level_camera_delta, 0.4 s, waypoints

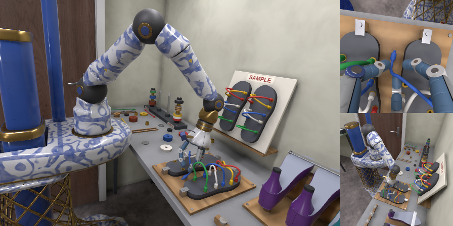R 109 389 616, -24 96 -13, -14 10 99, 24, tips 0 -20 147, 18 10 146, -17 10 146. Base. Camera 451, 3 29 96, 100 -9 0

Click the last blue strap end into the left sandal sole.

R503508497492496508488t500507499i494496499m506496499
